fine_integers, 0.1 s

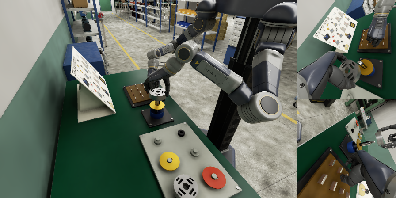R 452 -150 45, 40 0 -92, 0 100 0, 20, tips 15 22 124, 16 71 125, 6 43 74, -10 40 66, -21 39 60. L 497 66 184, 0 1 -100, -68 73 1, 72, tips 16 -3 125, 24 -90 126, 6 -91 125, -10 -42 56, -22 -42 51. Base. Camera 745 612 564, -28 -77 -58, -94 35 -1
45161,-14995,4502,-6,27277,36,1981,1513,2233,12409,1568,7091,12491,613,4339,7425,-971,4006,6638,-2146,3922,5988,49699,6627,18420,11571,-29207,-87,7235,1553,-294,12490,2388,-9007,12560,625,-9051,12503,-1037,-4195,5595,-2186,-4185,5127,0,0,0

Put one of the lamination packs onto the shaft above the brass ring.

45143,-15012,4537,-10,27272,34,2016,1527,2219,12415,1559,7095,12492,606,4351,7433,-972,4008,6646,-2118,3921,5983,48308,3059,19263,9697,-29858,3,5723,1817,-4914,11631,2184,-6632,12371,611,-6672,12022,-1014,-4180,5608,-2144,-4183,5117,8,-1,0
